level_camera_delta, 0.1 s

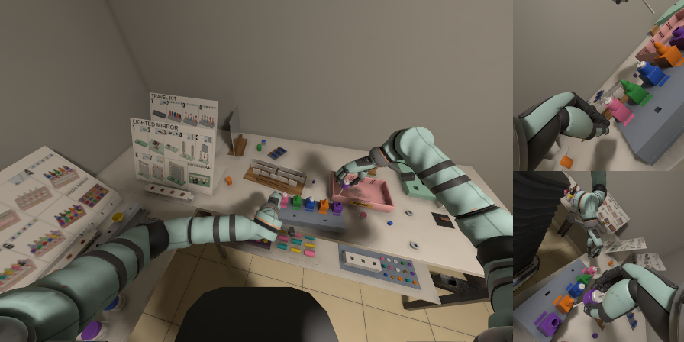R 305 458 365, -1 100 0, -99 -1 16, 21, tips 13 23 104, 20 55 105, 5 56 105. L 73 574 352, 8 94 34, -22 35 -91, 0, tips 12 -36 105, 20 -42 106, 5 -43 105. Base. Head 0 45. Camera 673, 0 74 68, 100 0 0

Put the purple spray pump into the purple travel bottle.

R505504500500482499485t501511498i499495498m500495499 L522522499503501500500t500496499i500502499m500502499 B500500500
